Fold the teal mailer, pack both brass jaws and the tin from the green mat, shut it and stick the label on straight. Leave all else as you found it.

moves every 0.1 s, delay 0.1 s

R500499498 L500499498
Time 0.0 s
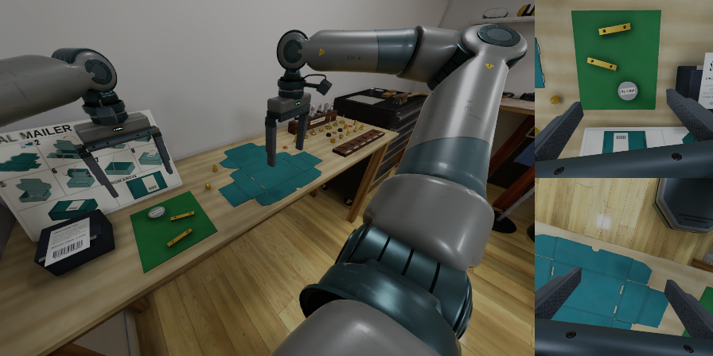C537 R519572371500600500432500427128e601509349 L419579346500600500432500427128e396525265 E453537

B500498500
B499492499
B499484497
B498476496
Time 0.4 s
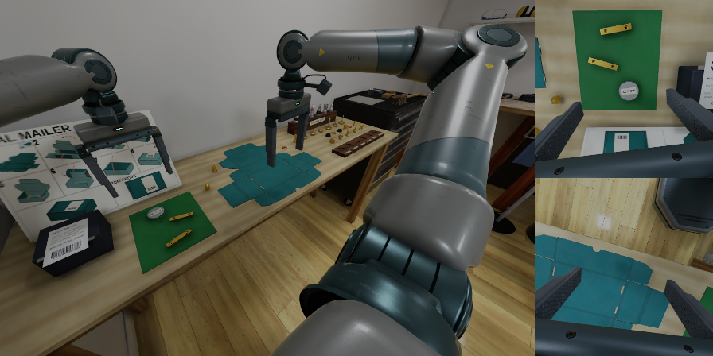C537 R519572371500600500432500427128e601509349 L419579347500600500432500427128e397525265 E453537

B498468495
B497461494
B496454493
B496449492
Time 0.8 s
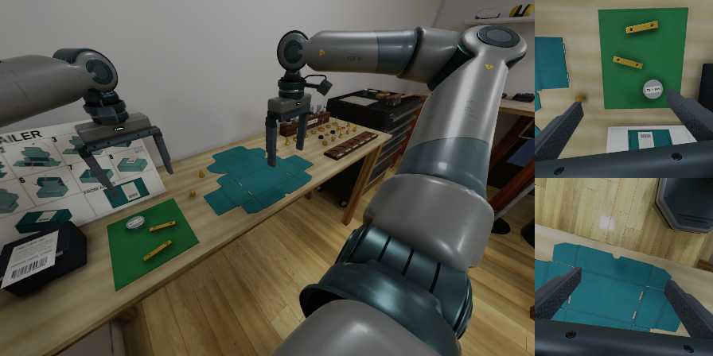C537 R519572371500600500432500427128e602509349 L419579347500600500432500427128e397525265 E453537

B496444491
B495439490
R500499499 B494435490
B494432490
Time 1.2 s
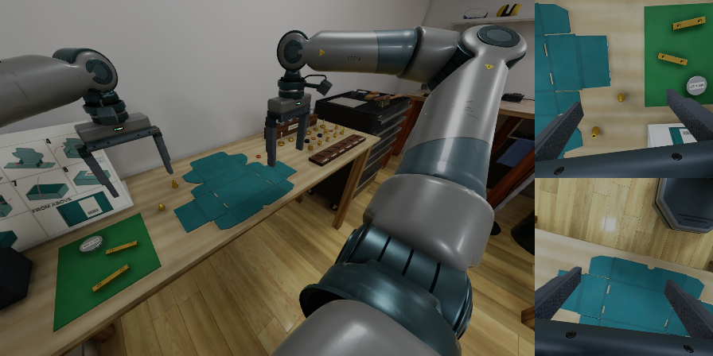C537 R519572371500600500432500427128e599509347 L419579347500600500432500427128e395525263 E453537

B495431489
B495431489
B494431489
B494432489
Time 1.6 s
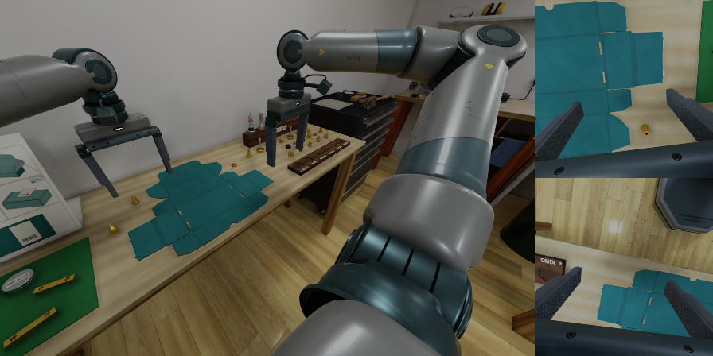C537 R519572371500600500432500427128e598509347 L419579346500600500432500427128e394525262 E453537

B495434489
B495437490
B495441491
B496446492
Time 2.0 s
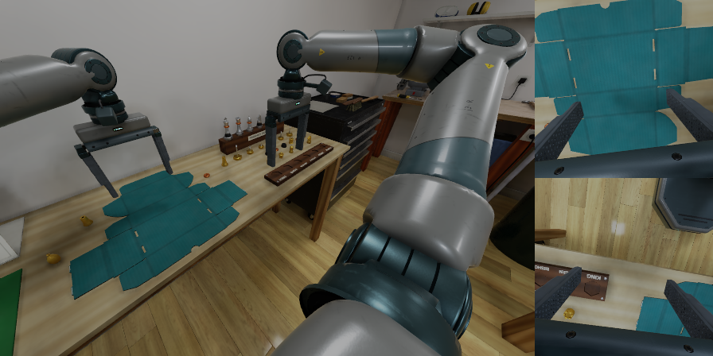C537 R519572371500600499432500427128e601508349 L419579346500600500432500427128e396525264 E453537

B496452492
B497459493
B497466494
B498473496
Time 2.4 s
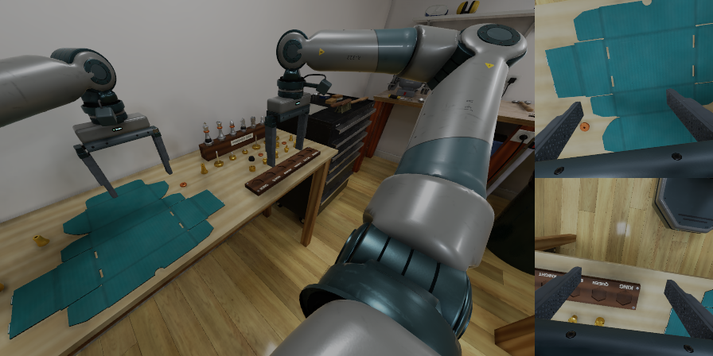C537 R519572371500600499432499427128e599508348 L419579346500600500432500427128e394525263 E453537

L499499498 B498480497
B499489498
hold
hold
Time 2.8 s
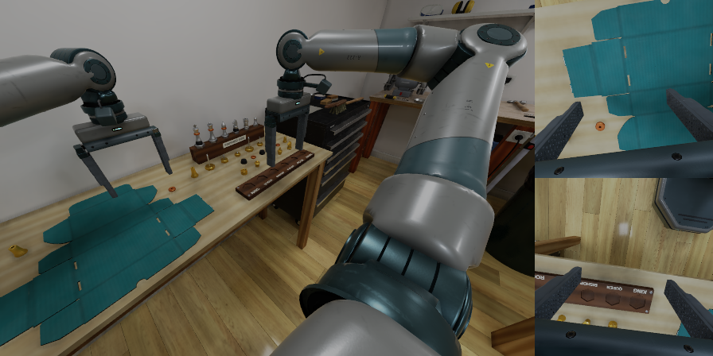C537 R519572371500600499432499427128e600508348 L419579346500600500432500427128e395525264 E453537

hold
hold
hold
hold
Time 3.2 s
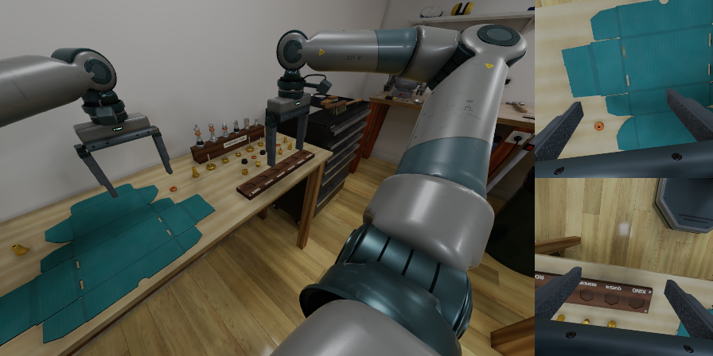C537 R519572371500600500432500427128e601508349 L419579346500600500432500427128e397525265 E453537

hold
hold
hold
hold
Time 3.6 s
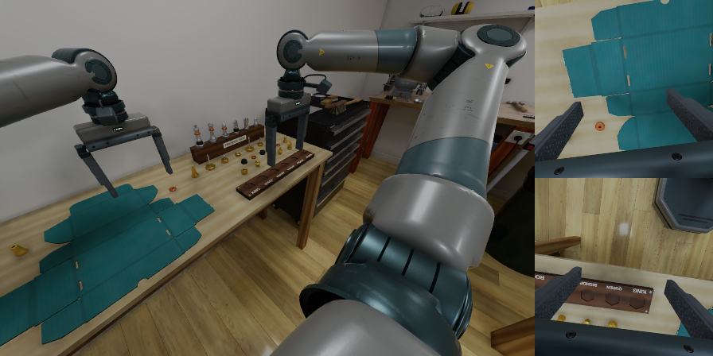C537 R519572371500600500432500427128e601509349 L419579346500600500432500427128e397525265 E453537

hold
E505500
E526502
E558504
E593507
E620509
